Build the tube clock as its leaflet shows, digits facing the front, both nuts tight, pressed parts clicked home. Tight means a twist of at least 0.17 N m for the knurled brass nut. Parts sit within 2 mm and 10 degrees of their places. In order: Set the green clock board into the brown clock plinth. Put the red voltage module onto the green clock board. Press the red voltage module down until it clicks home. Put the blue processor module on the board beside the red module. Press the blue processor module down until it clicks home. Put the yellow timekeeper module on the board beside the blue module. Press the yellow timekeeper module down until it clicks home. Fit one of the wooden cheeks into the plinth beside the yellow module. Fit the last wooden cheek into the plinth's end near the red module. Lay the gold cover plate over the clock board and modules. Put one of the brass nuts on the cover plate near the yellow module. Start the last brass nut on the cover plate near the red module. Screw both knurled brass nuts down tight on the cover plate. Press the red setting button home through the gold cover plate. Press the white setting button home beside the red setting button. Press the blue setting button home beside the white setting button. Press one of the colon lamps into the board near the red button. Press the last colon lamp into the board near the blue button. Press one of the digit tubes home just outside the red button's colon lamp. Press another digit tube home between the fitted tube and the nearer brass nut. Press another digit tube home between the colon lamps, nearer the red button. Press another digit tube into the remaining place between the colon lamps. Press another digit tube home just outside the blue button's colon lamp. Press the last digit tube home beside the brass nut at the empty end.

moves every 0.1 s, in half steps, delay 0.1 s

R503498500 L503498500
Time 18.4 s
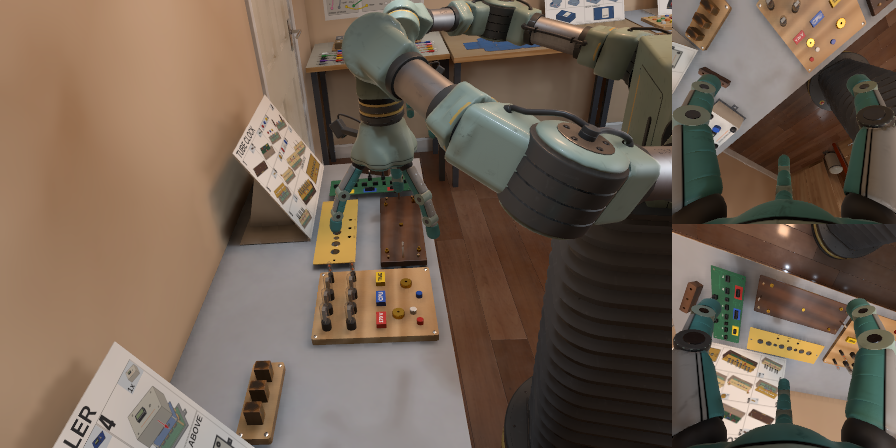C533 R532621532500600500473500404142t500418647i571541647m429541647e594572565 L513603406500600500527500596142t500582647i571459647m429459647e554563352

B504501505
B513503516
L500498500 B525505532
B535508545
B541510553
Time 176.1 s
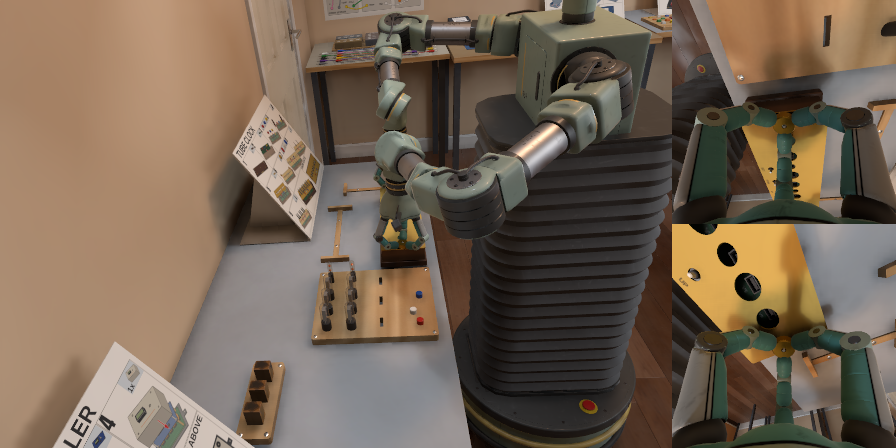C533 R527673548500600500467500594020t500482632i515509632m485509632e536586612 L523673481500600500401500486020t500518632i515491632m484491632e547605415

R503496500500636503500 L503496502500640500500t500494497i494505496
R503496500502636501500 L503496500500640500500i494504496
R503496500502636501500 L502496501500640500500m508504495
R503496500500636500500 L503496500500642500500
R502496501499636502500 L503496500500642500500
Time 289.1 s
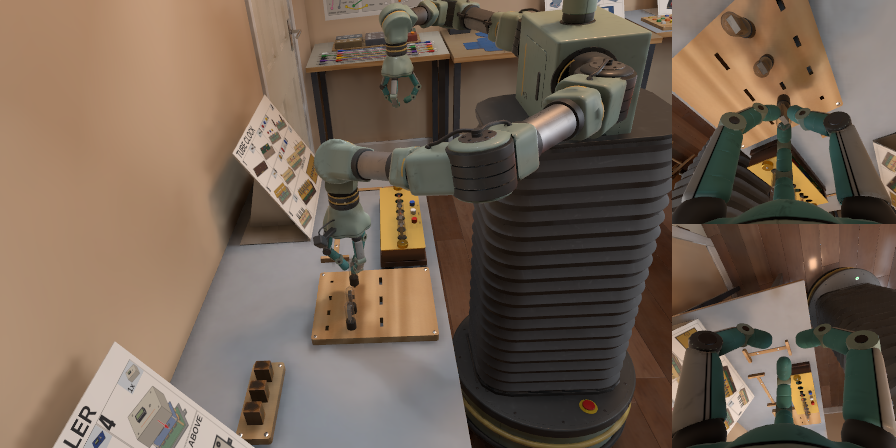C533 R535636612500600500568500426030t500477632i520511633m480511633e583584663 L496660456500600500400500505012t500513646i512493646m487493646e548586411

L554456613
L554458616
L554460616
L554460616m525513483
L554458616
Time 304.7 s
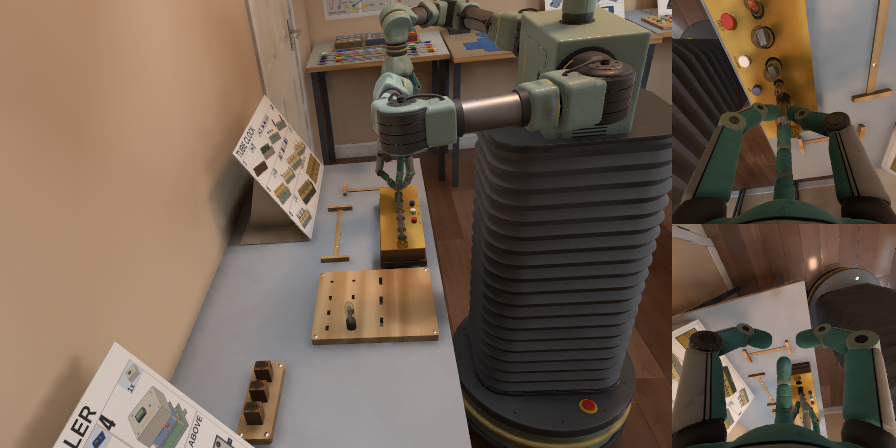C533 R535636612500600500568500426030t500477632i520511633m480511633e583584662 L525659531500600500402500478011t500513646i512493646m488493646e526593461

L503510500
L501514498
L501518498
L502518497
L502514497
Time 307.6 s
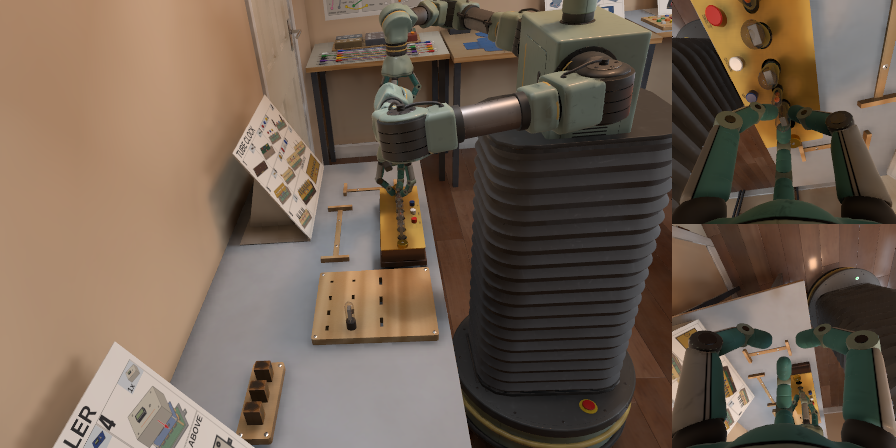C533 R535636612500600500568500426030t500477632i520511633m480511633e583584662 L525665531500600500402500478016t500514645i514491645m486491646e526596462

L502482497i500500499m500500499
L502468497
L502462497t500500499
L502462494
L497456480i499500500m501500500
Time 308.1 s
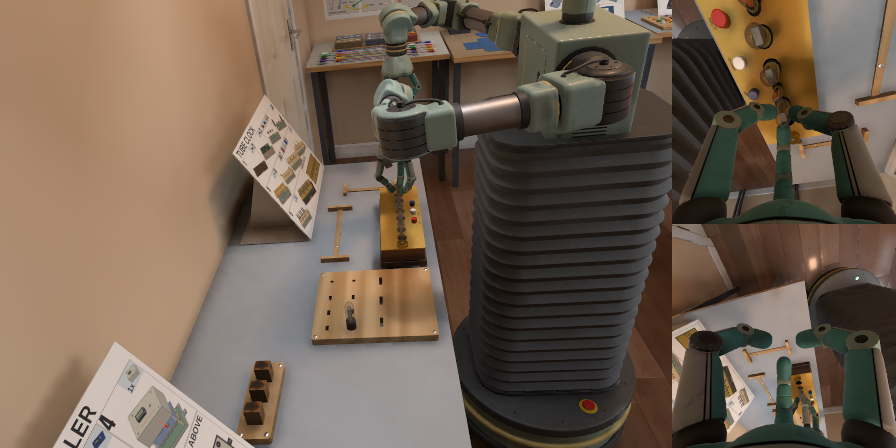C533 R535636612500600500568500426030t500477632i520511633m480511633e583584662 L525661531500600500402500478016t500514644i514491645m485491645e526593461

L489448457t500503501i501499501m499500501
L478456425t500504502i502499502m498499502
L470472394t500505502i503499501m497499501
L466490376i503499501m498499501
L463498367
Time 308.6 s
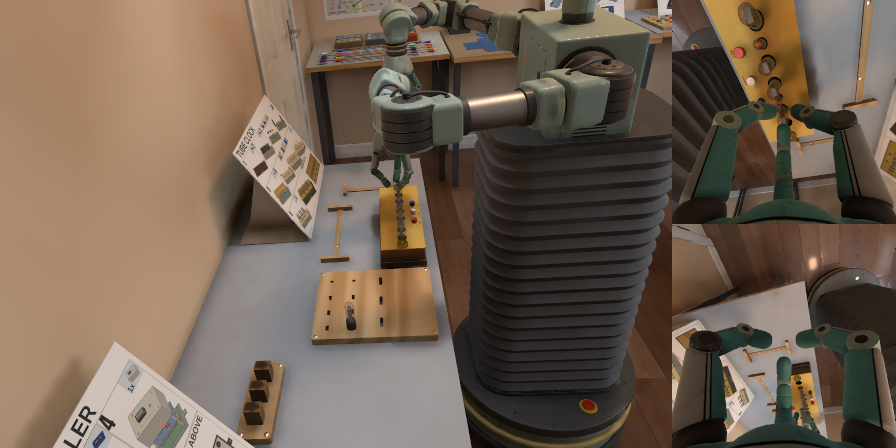C533 R535636612500600500568500426030t500477632i520511633m480511633e583584662 L521653519500600500402500478022t500519646i516490646m484490646e529587446

L463500367
L462500369t500502500m499500500
L462500369
L462502369i501499500m499499500
L463502367
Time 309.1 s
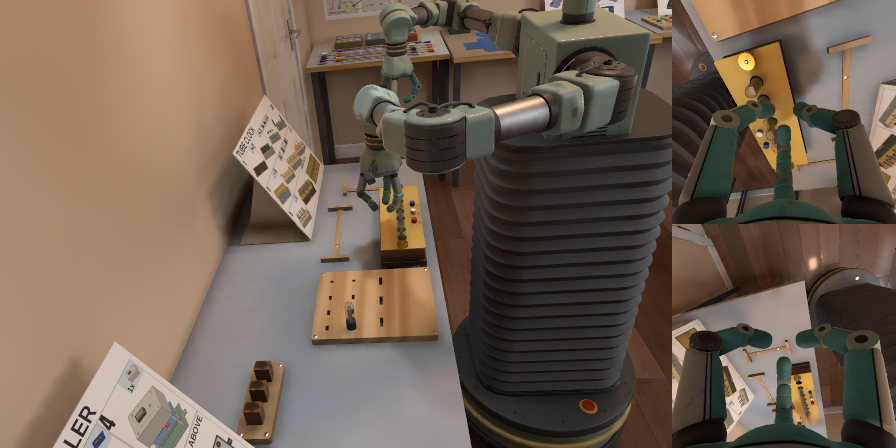C533 R535636612500600500568500426030t500477632i520511633m480511633e583584663 L513653492500600500402500478026t500521646i518490646m482490647e539586424

L462502369
L463502367
L462502369t500501500i501500500m499500500
L462502369
L462502369m499500500
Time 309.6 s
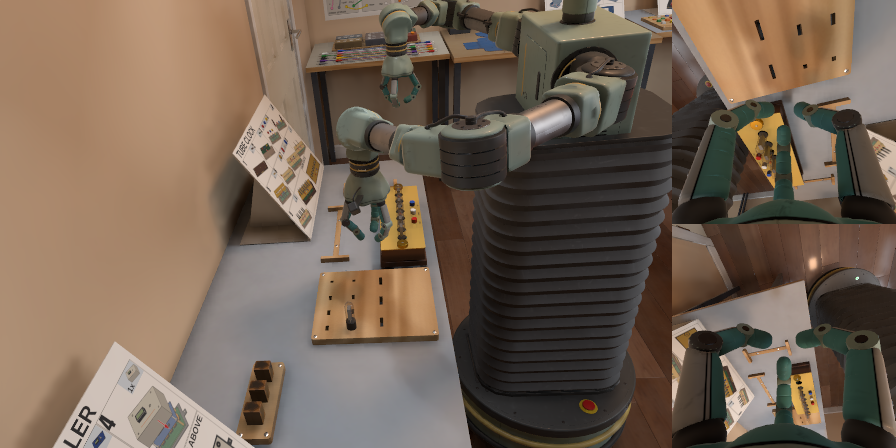C533 R535636612500600500568500426030t500477632i520511633m480511633e583584663 L504654465500600500402500478028t500522646i519489646m481489647e550585410

L462502369
L464502370
L464506373
L467510382i501499500
L474518410m499500500
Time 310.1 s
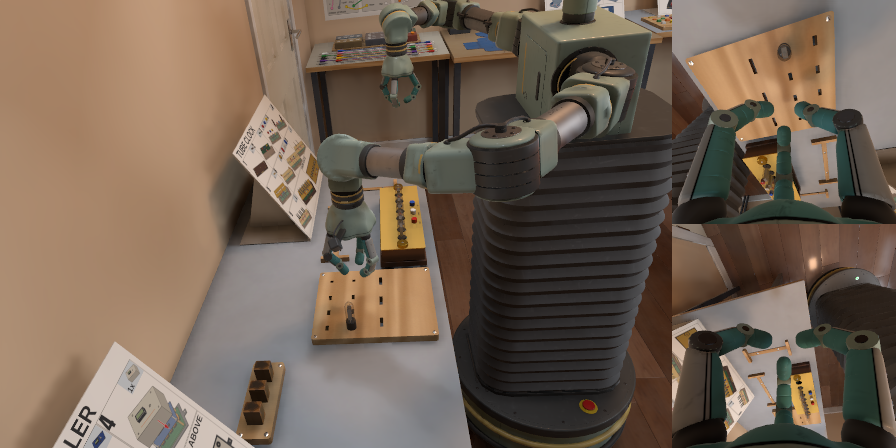C533 R535636612500600500568500426030t500477632i520511633m480511633e583584663 L495655438500600500402500478029t500522646i519489646m481489647e557586403

L485522439
L494518471
hold
hold
L502498501500502500500
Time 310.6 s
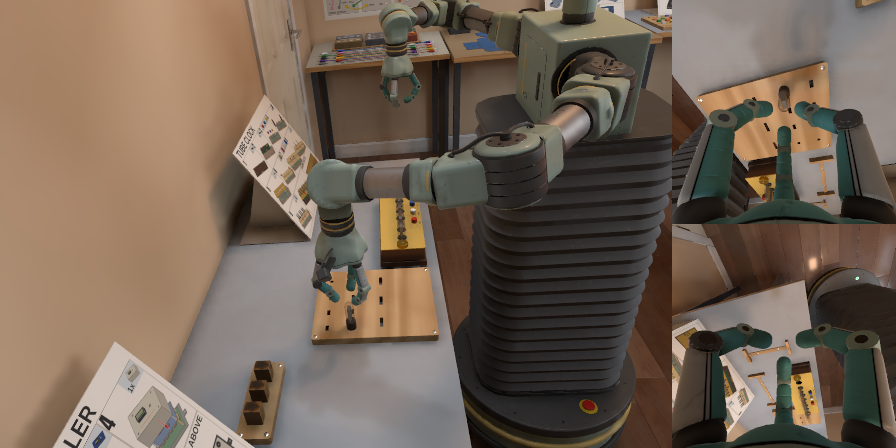C533 R535636612500600500568500426030t500477632i520511633m480511633e583584663 L492659427500600500402500478030t500522646i520488646m480489647e557587402

hold
hold
hold
L503508502
L503520502
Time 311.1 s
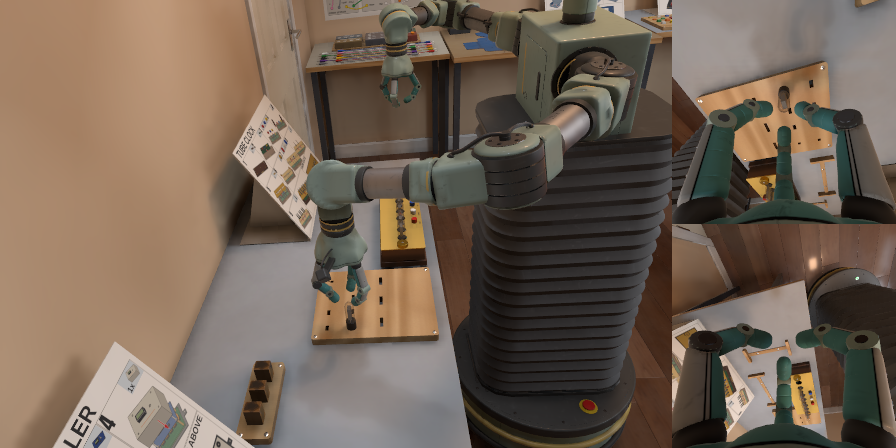C533 R535636612500600500568500426030t500477632i520511633m480511633e583584663 L492659427500600500402500479030t500522646i520488646m480489647e557588403

L503534502
L502540501
L502538501
L503530500
L503516500
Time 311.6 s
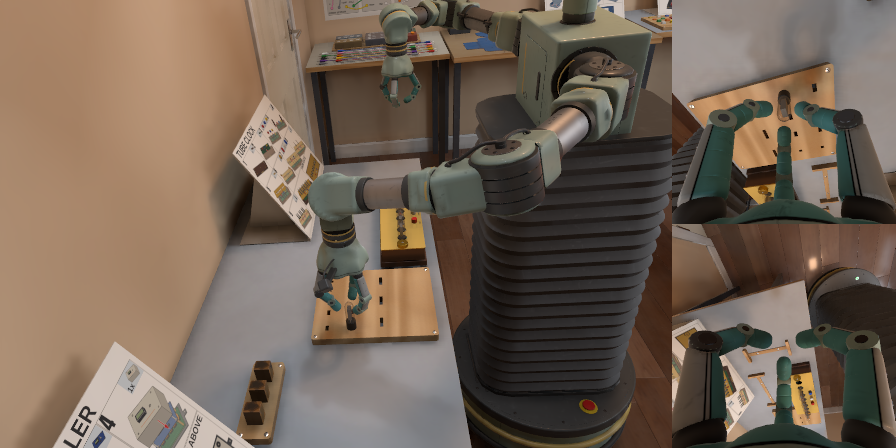C533 R535636612500600500568500426030t500477632i520511633m480511633e583584663 L492667428500600500402500479030t500522646i520488646m480489647e556592403

hold
hold
Lt500497500i497502500m504502500
Lt500496500i496502500m505502500
Lt500496500i496502500m505502500
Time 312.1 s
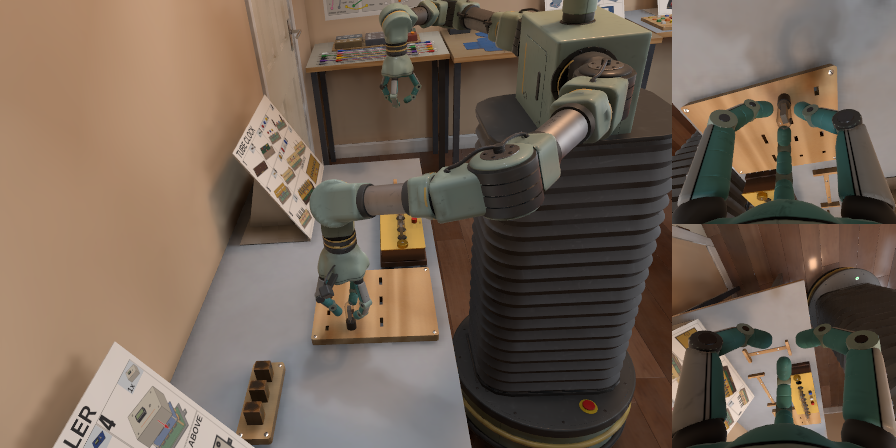C533 R535636612500600500568500426030t500477632i520511633m480511633e583584663 L492668428500600500402500479025t500520646i518489647m483490647e556592403

Lt500496500i496503500m505503500
Lt500496500i496503500m505503500
Lt500496500i496503500m505503500
Lt500496500i495502500m503502499
Lt500497498i495503497m506504496
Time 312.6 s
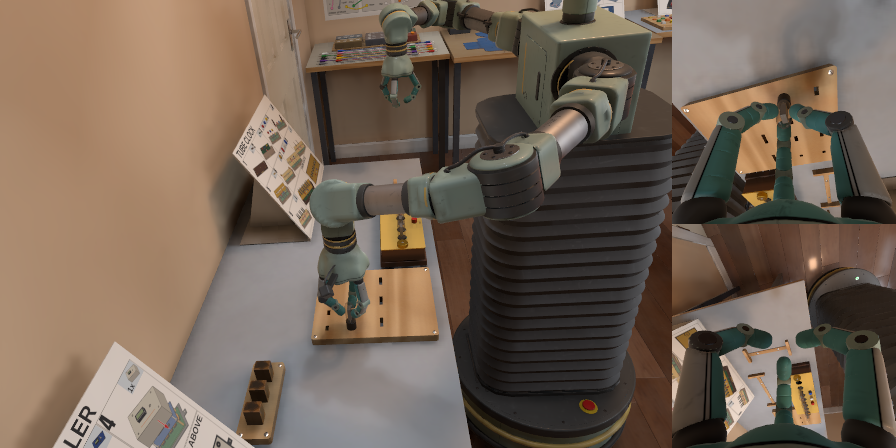C533 R535636612500600500568500426030t500477632i520511633m480511633e583584663 L492668428500600500402500479015t500515647i514492647m487493648e556592403

Lt500489494i485509491m516509490
Lt500482490i478513484m524514483
Lt500486493i482510489m519511488
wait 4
L502496504
hold
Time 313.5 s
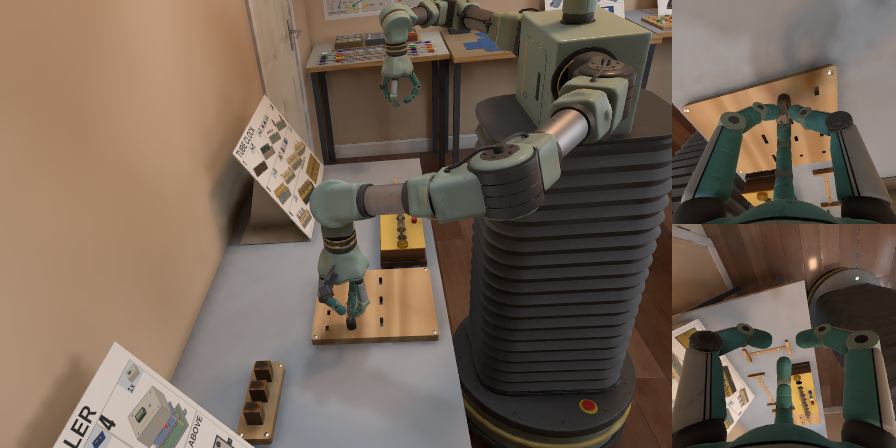C533 R535636612500600500568500426030t500477632i520511633m480511633e583584663 L492668428500600500402500479012t500515646i513493646m489494646e556592403

hold
hold
hold
L502484501
L502472501
L504464505
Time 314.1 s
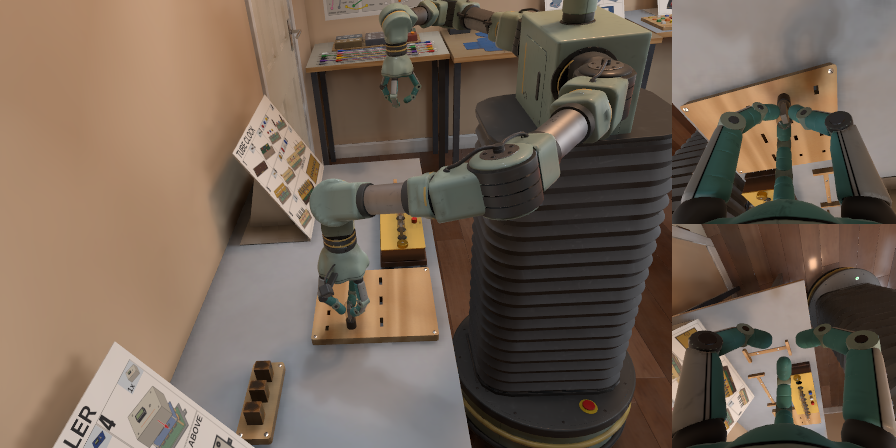C533 R535636612500600500568500426030t500477632i520511633m480511633e583584663 L492667428500600500402500479012t500515646i513493646m489494646e556591403

L507464515
L517462545
Re495500496 L524458576e487476511
L533460608e478474521
L537464623e470482528
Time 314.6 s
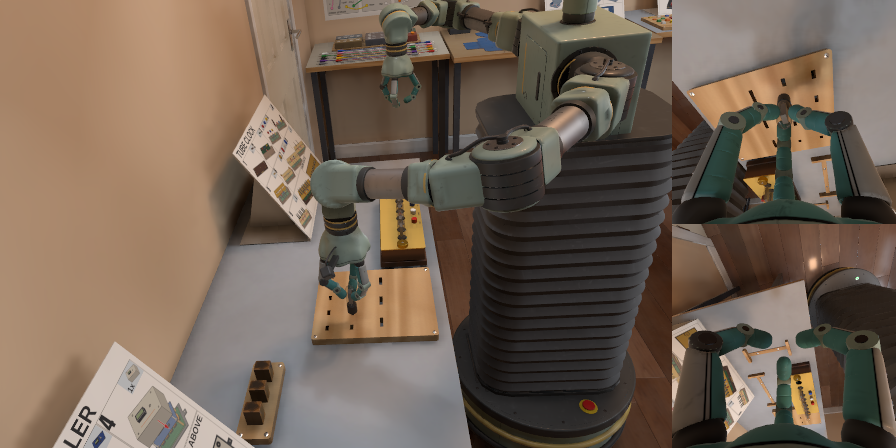C533 R535636612500600500568500426030t500477632i520511633m480511633e583584663 L494660436500600500402500479012t500515646i513493646m489494646e556587404

L541468631e466486533
L541470634
L541472634
L540470633
L540470633
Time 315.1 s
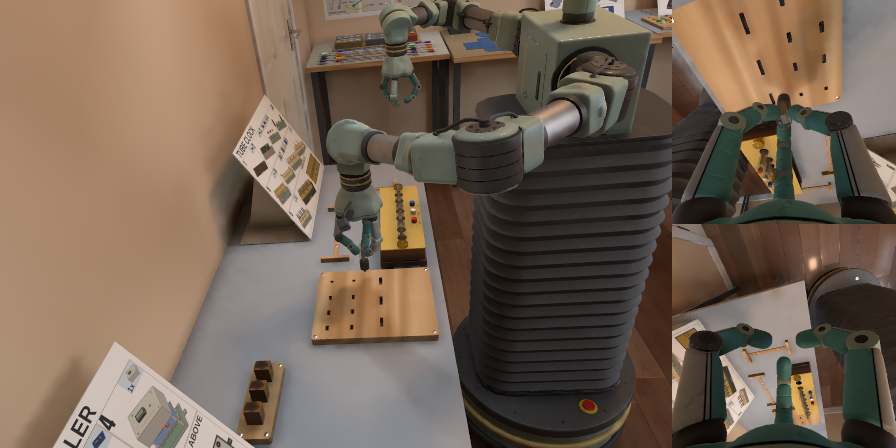C533 R535636612500600500568500426030t500477632i520511633m480511633e583584663 L503653466500600500402500479012t500515646i513493646m489494646e548584412

L540470633m517511489
L542470632
L541470631
L541470631
L541470631
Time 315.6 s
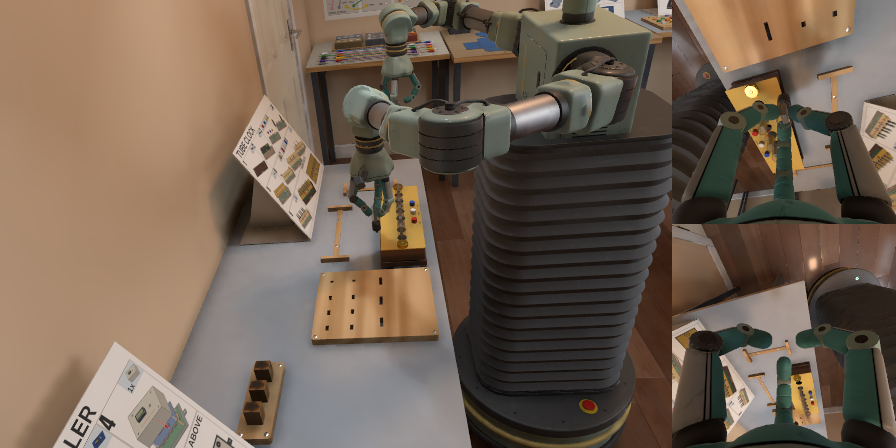C533 R535636612500600500568500426030t500477632i520511633m480511633e583584663 L512647493500600500402500479012t500515646i512493646m489494646e537582428

L541470631
L541470631
L541470631
L541474631
L539486630
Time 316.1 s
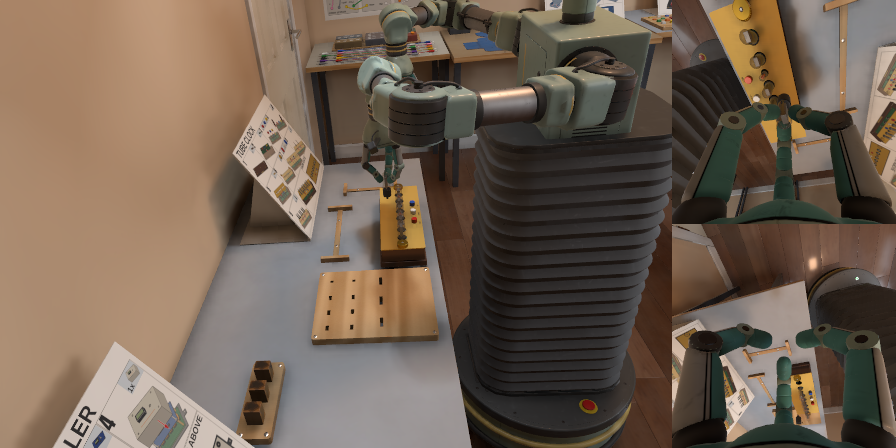C533 R535636612500600500568500426030t500477632i520511633m480511633e583584663 L520642521500600500402500479012t500515646i512493646m489494646e529580451

L538506621
L531544597
L522578565
L514586532
L506570512
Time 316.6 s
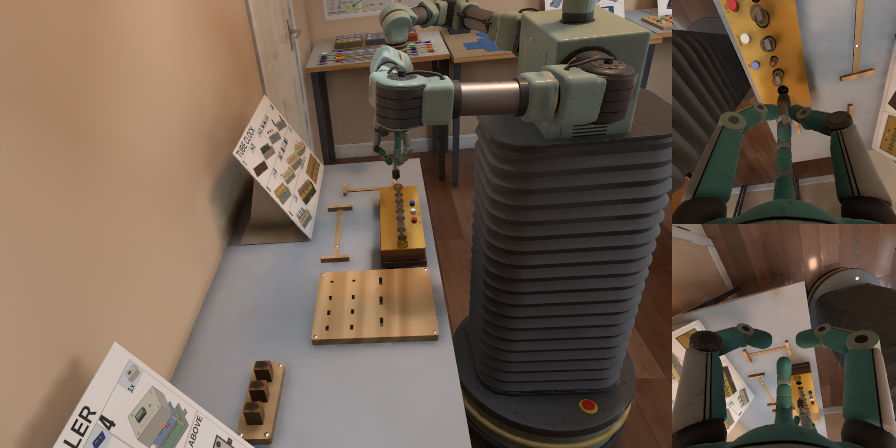C533 R535636612500600500568500426030t500477632i520511633m480511633e583584662 L526649540500600499402500479012t500515646i512493646m489494646e526587470

L503540502
hold
hold
hold
hold
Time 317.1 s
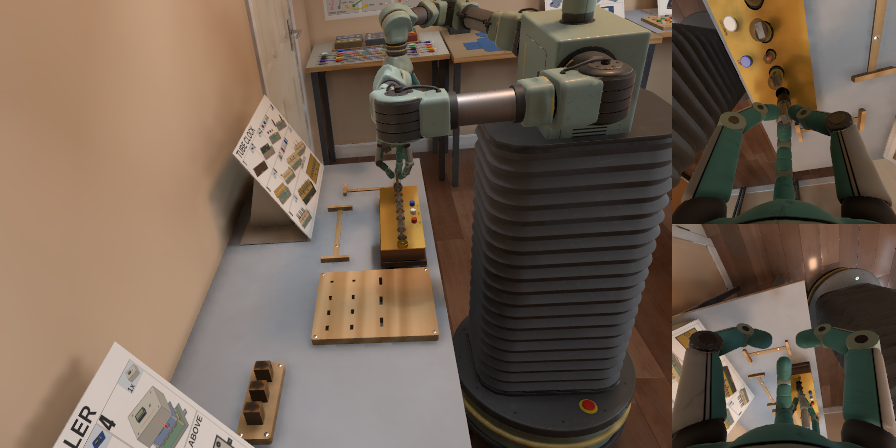C533 R535636612500600500568500426030t500477632i520511633m480511633e583584662 L526657541500600500402500479012t500515646i512493646m489494646e526590471

hold
Lt500486492
hold
L502498494
hold
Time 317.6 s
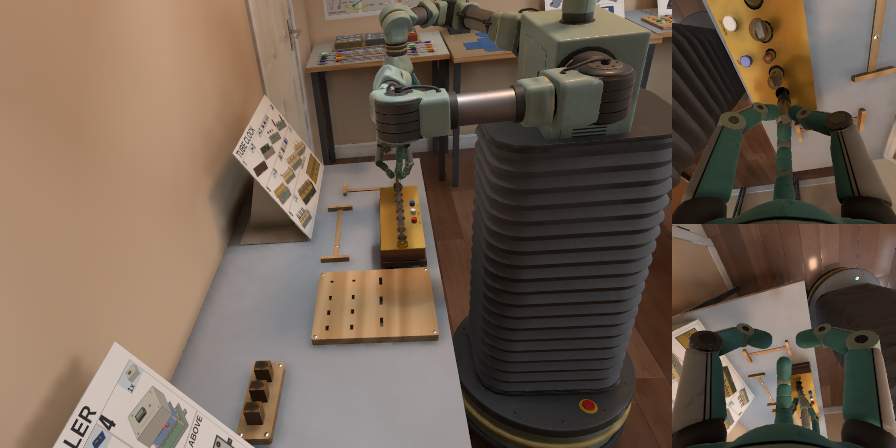C533 R535636612500600500568500426030t500477632i520511633m480511633e583584662 L526657541500600500402500479012t500514646i512493646m489494646e526590471

hold
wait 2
L504498495
L505498494
hold
L504500495
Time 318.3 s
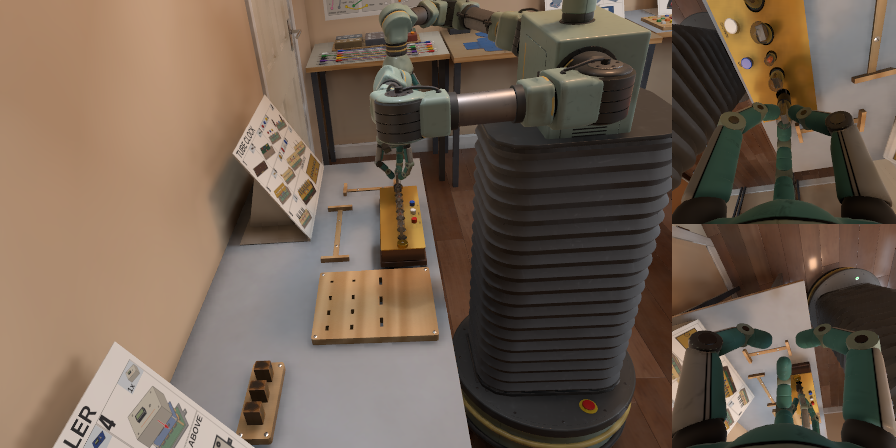C533 R535636612500600500568500426030t500477632i520511633m480511633e583584662 L526657540500600500402500479012t500514646i512493646m489494646e526590470

L502506497
L503514500
L503516500
L503516500
L502516497
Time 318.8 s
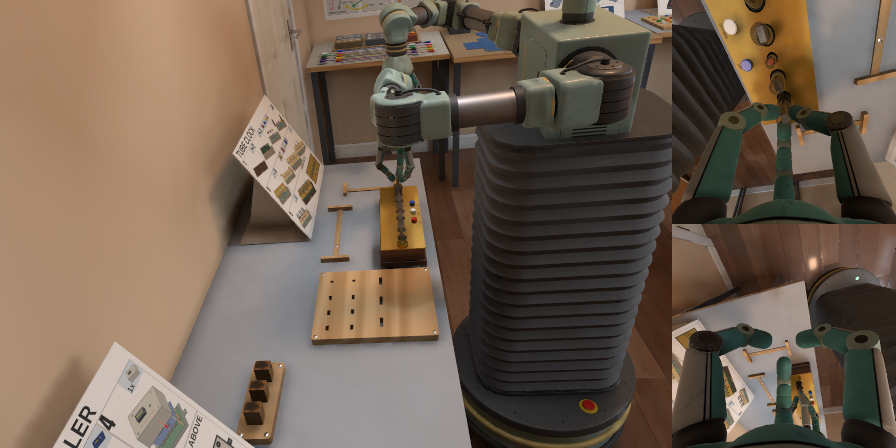C533 R535636612500600500568500426030t500477632i520511633m480511633e583584662 L526659540500600500402500479012t500514646i512493646m489494646e526592470

L502520497
L502520497
L501518498
L501510498
L501506498
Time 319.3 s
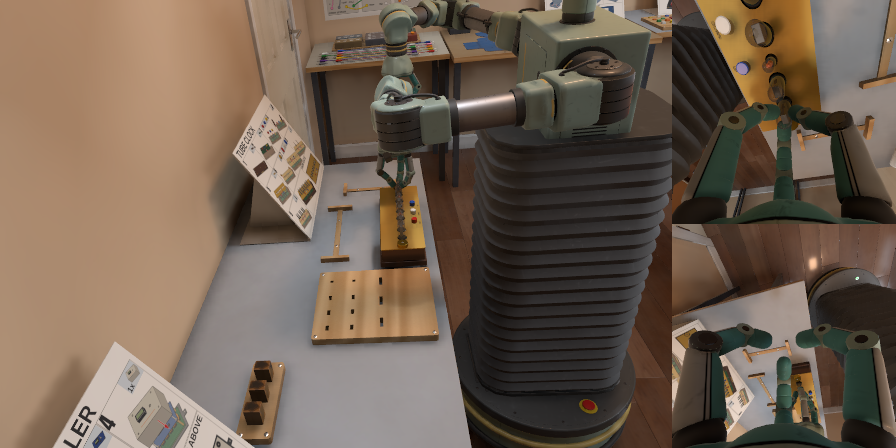C533 R535636612500600500568500426030t500477632i520511633m480511633e583584662 L526663540500600500402500479012t500514646i512493646m489494646e526595470

hold
Lt500484491i480511486m519512487
Lt500482490i478513484m522513485
Lt500480489i476514483m524514483
hold
hold
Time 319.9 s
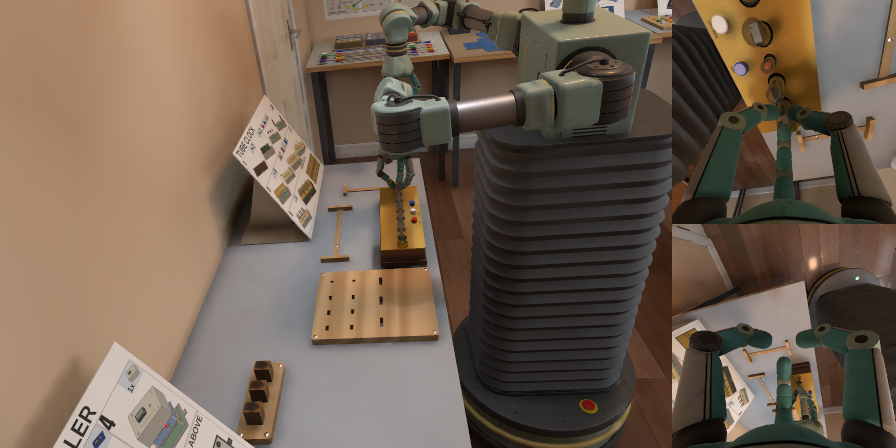C533 R535636612500600500568500426030t500477632i520511633m480511633e583584662 L526664540500600500402500479011t500514645i512493646m489494646e526595470

L504508498t500474482i468518473m532519473
L504514498t500472481i467519471m533520471
L504520498i467519470m534520470
L502526497
L502532497
L502534497t500473482m534520469
L502536497
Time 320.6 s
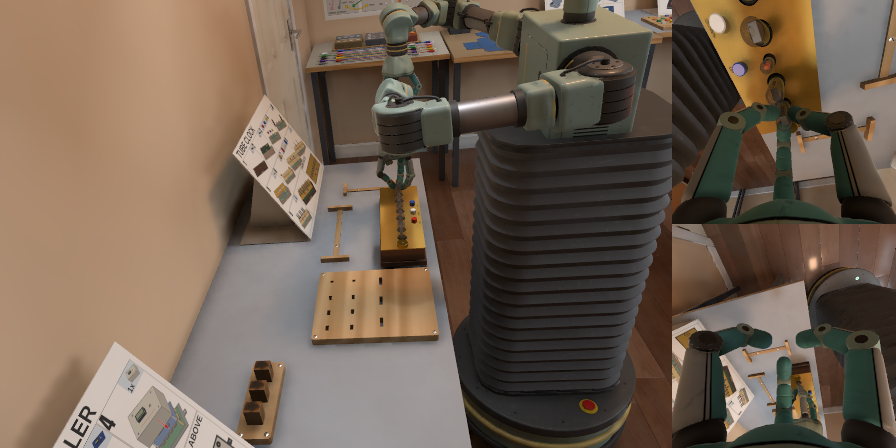C533 R535636612500600500568500426030t500477632i520511633m480511633e583584662 L526665540499600501402500479010t500513644i512493645m490493645e526596470

hold
hold
L504524495
L505514496
L505506496
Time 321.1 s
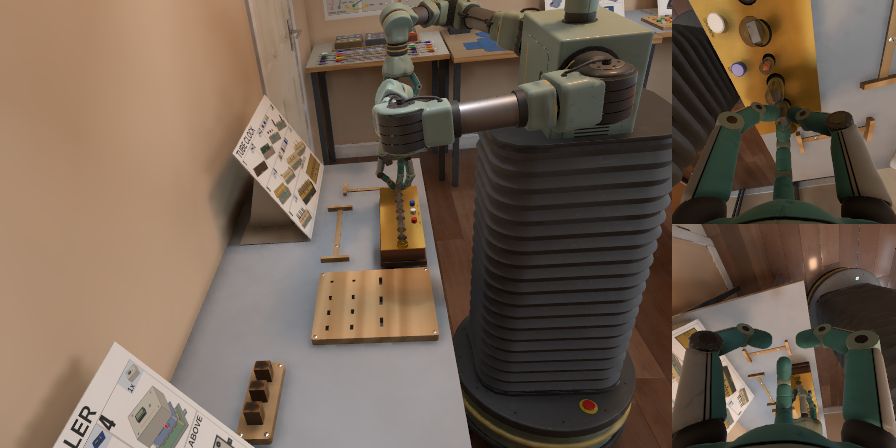C533 R535636612500600500568500426030t500477632i520511633m480511633e583584662 L526665540499600501402500479010t500513644i512493644m490493645e526596470

L505502496t500480488i473516481m527516479
L505500496t500493497i490506495m510506495
Lt500501500i500499500m500499500
Lt500501500i501499500m499499500
hold
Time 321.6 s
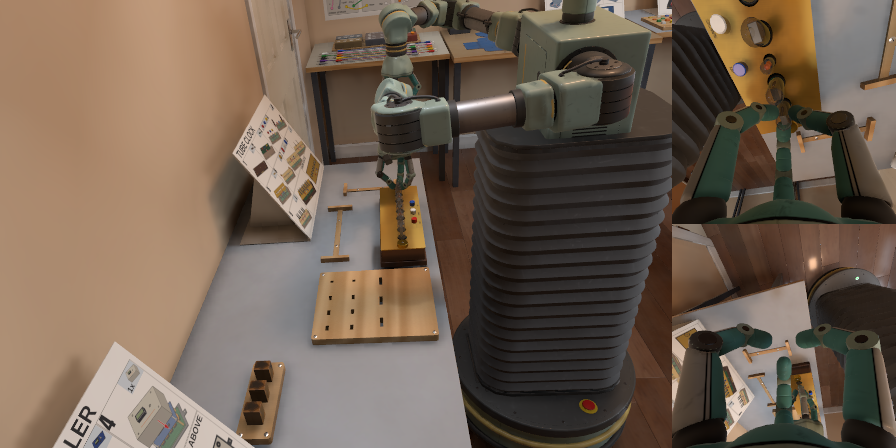C533 R535636612500600500568500426030t500477632i520511633m480511633e583584662 L526664540500600500402500479015t500515645i514492645m488492646e526596470

hold
L504498498
L504486498t500499499i499500499
L504470498
L504464498m502501499
L506462499t500500499i501500499m500500499
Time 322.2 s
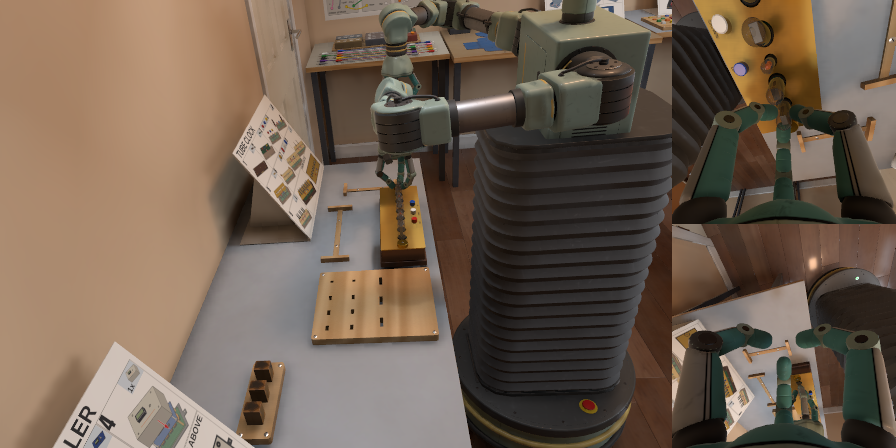C533 R535636612500600500568500426030t500477632i520511633m480511633e583584662 L526662540500600500402500479016t500516645i514491645m487492646e526594470

L520454497
L540442497t500505501i504498501m494497501
L562432496t500506502i505497502m493496501
L578430495t500507502i506497502m492496501
L587434496t500507502i506497502m493497501
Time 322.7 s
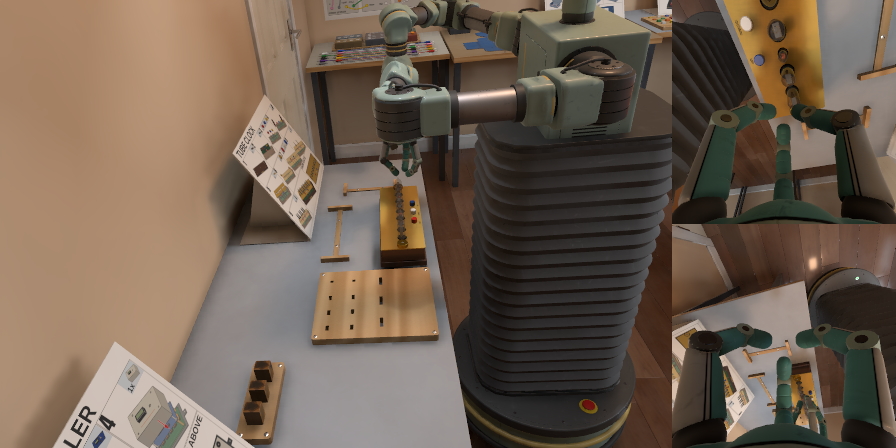C533 R535636612500600500568500426030t500477632i520511633m480511633e583584662 L535650539500600500402500479027t500521646i519489645m481489646e526587470

L588442495t500506501i505497501m495498501
L574462497m497498500
L555484496t500502500m498499500
L532498496i501499500
hold
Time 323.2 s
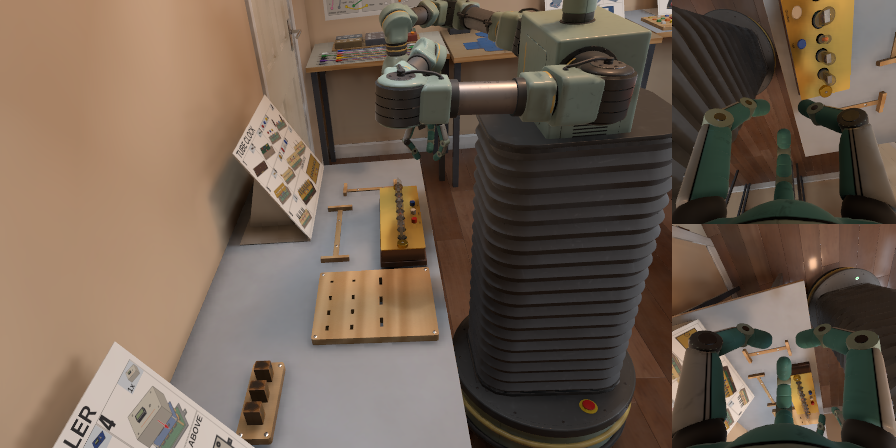C533 R535636612500600500568500426030t500477632i520511633m480511633e583584662 L548643539500600500402500479039t500527647i524486647m476486646e526583472

hold
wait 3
L503500500
hold
hold
hold
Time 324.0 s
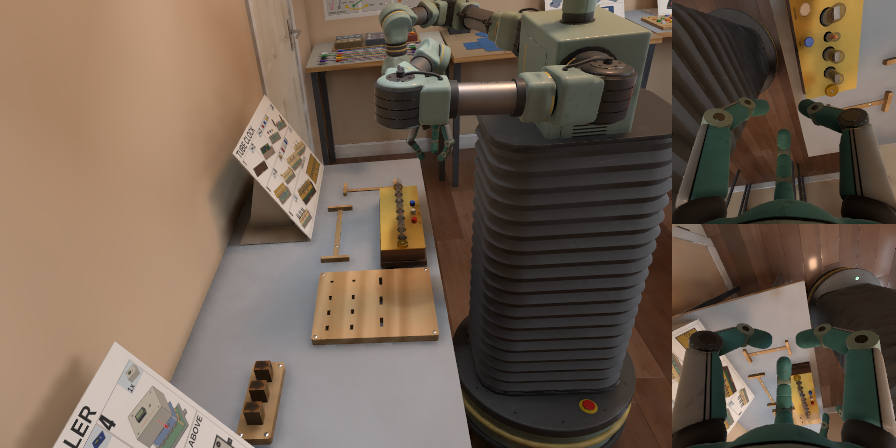C533 R535636612500600500568500426030t500477632i520511633m480511633e583584662 L549644539500600500402500479040t500528647i524486647m476486646e526584473

hold
hold
hold
hold
hold
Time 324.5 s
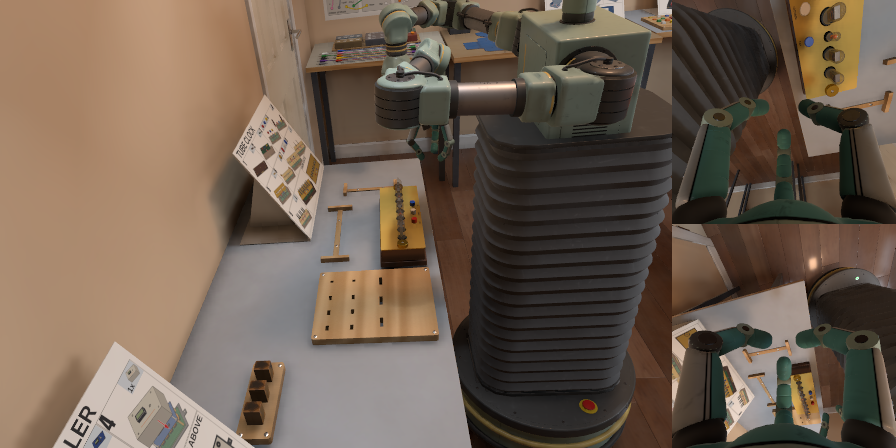C533 R535636612500600500568500426030t500477632i520511633m480511633e583584662 L549644539500600500402500479040t500528647i524486647m476486646e526584473

hold
hold
hold
hold
hold
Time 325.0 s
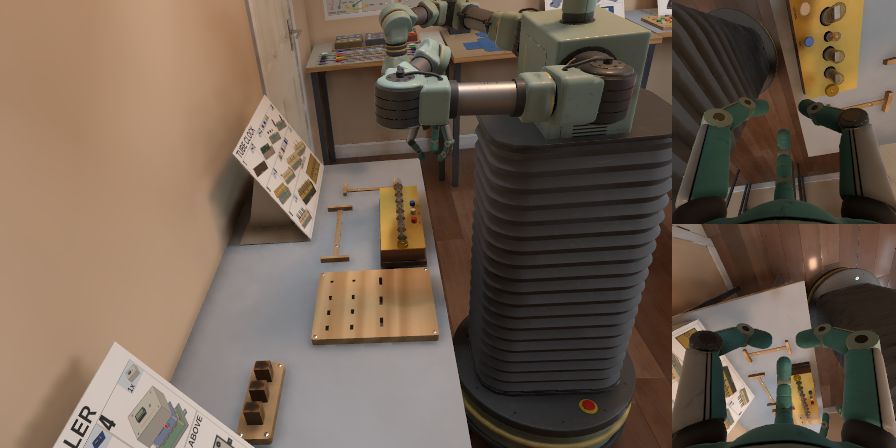C533 R535636612500600500568500426030t500477632i520511633m480511633e583584662 L549644539500600500402500479040t500528647i524486647m476486646e526584473

done
